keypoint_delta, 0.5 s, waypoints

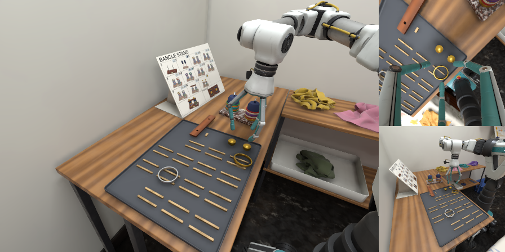R 198 378 528, -8 100 0, 93 7 -36, 71, tips 0 -42 199, 36 21 200, -36 21 200. Camera 485, 1 56 83, 100 -1 0

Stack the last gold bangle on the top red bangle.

R500544456493499498501500496t500500501i500500500m500500500
